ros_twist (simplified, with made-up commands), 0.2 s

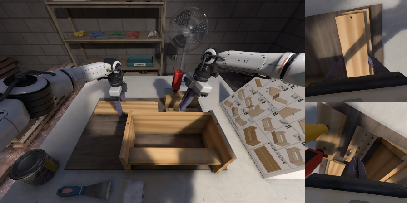R 565 -150 108, -8 29 -95, -96 -28 -1, 6. L 631 176 40, 0 0 -100, 100 0 0, 90. Base. Head 0 43. Camera 153 0 529, 73 0 -68, 0 -100 0

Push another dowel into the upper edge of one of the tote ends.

right_twist: {linear: {x: -0.042, y: 0.040, z: 0.136}, angular: {x: -0.20, y: -0.08, z: 0.56}}
right_gripper: {position: 0.000}
left_twist: {linear: {x: 0.000, y: 0.000, z: 0.000}, angular: {x: 0.00, y: 0.00, z: 0.00}}
left_gripper: {position: 0.079}
cmd_vel: {linear: {x: 0.000, y: 0.000}, angular: {z: 0.00}}
head: {pan: 0.00, tilt: 0.00}
